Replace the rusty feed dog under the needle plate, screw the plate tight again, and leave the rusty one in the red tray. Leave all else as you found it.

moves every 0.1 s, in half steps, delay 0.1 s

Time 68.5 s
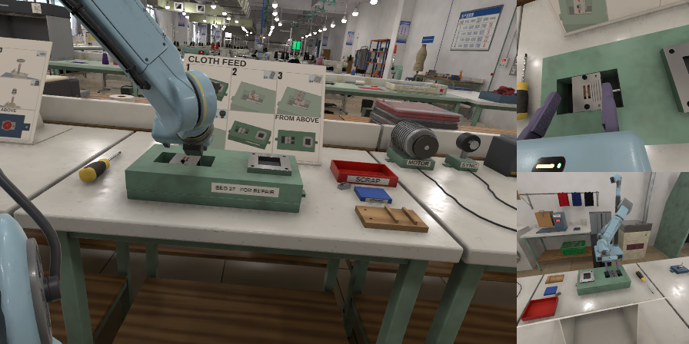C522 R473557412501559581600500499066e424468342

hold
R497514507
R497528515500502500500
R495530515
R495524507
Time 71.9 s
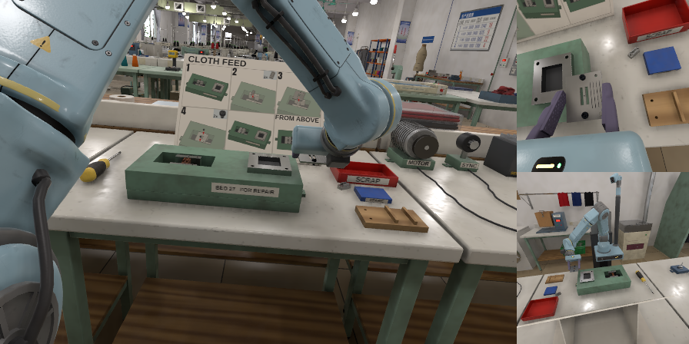C522 R542553399501559581600500498055e477473352

R605508476
R603512476
R603518476e582548502
R599524477e578554501
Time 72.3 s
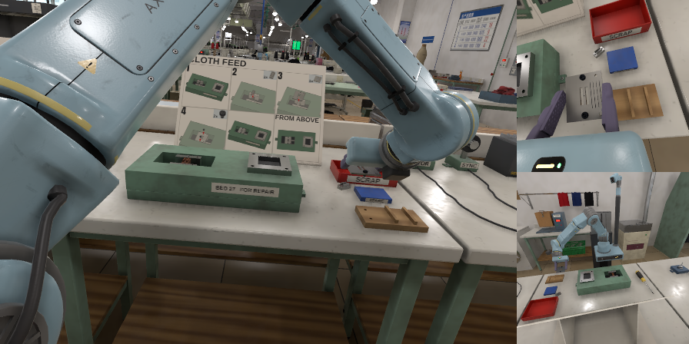C522 R565556394501559581600500498055e496482352

R588536480
R572544483
R543540490
R518532496
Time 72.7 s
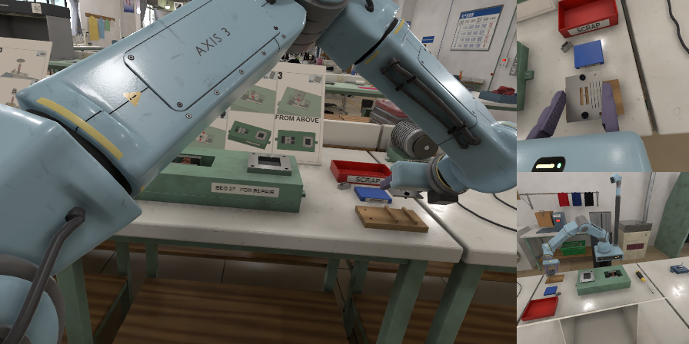C522 R580565391501559581600500498055e510493351

R504520499
R502512500
hold
hold
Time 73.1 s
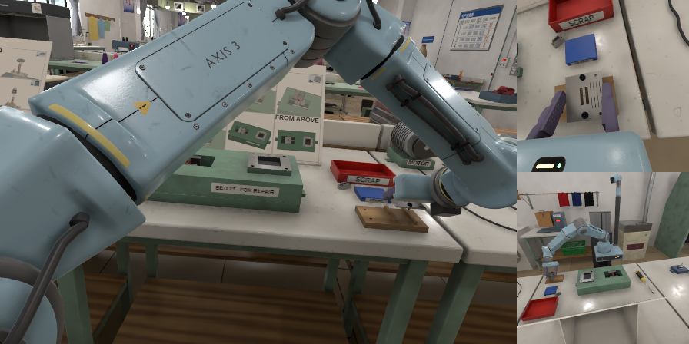C522 R581568391501559581600500498055e511495352

R500500500
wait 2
R502518500
R502536500
R502536502
R500522500
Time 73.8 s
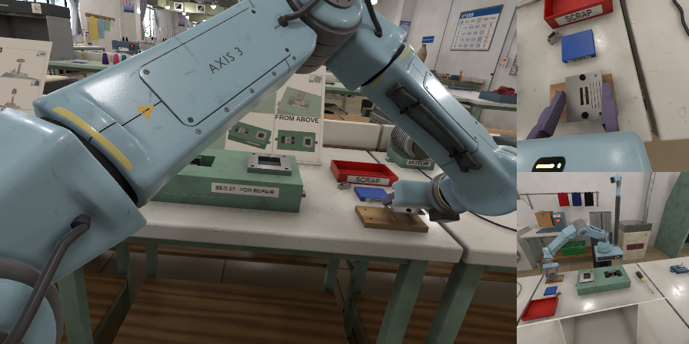C522 R581572391501559581600500498055e512497352

R500512500
hold
hold
R500500500
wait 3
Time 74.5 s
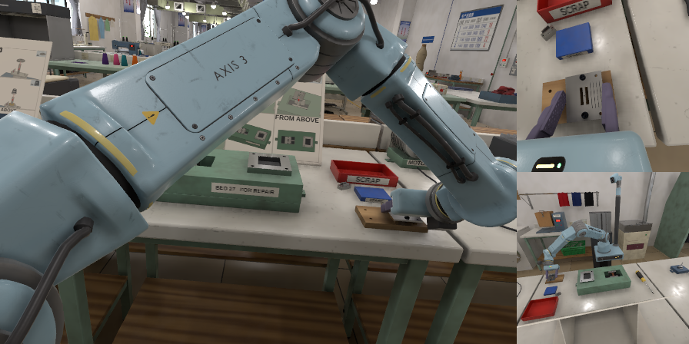C522 R581575391501559581600500498055e513499353

R500500500500500500510
R500500500500500500505
hold
hold
